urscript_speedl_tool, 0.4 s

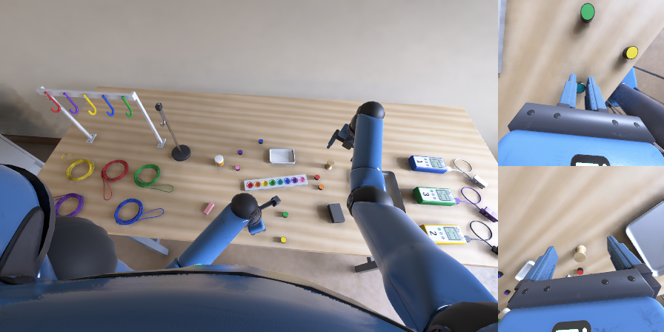R 378 721 509, -3 100 5, 81 5 -58, 94. L 36 781 228, 22 97 7, 28 0 -96, 20. Camera 803, 0 85 52, 100 0 0

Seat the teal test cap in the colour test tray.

speedl(in_tool([0.000, 0.000, 0.000, 0.00, 0.00, 0.00]), a=5) # right
rq_move(0) # right
speedl(in_tool([0.020, -0.015, -0.026, 0.00, 0.00, 0.00]), a=5) # left
rq_move(255) # left
